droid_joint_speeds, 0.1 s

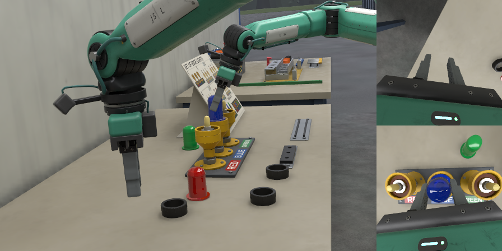R joints 104 59 -103 108 -100 68 -136, 636 -305 162, 40 6 -91, 14 -99 -1, 44. L joints -43 134 28 94 121 -67 45, 603 405 181, 0 1 -100, 36 -93 -1, 34. Torso joints 588. Base. Camera 297 1076 442, 29 -93 -23, -96 -28 -8

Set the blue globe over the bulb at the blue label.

[-0.04, 0.00, -0.01, 0.00, -0.03, -0.03, 0.01, 0.62, 0.00, 0.00, 0.00, 0.00, 0.00, 0.00, 0.00, 0.69, 0.000, 0.000, 0.000, 0.00]
